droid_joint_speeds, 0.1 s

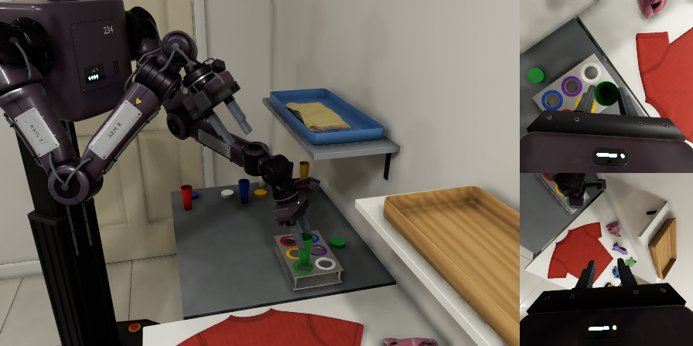R joints 27 3 -26 120 -2 -109 -64, 539 -75 487, 59 2 -81, 81 3 59, 40. L joints 26 1 -21 60 -5 -60 22, 647 100 141, 42 -3 -91, -9 -100 0, 41. Torso joints 930. Base. Camera 917 -860 797, -35 84 -42, 92 38 -1

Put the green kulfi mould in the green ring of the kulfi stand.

[0.00, 0.00, 0.00, 0.00, 0.00, 0.00, 0.00, 0.63, 0.00, 0.00, 0.00, -0.06, 0.01, 0.06, 0.00, 0.65, 0.000, 0.000, 0.000, 0.00]
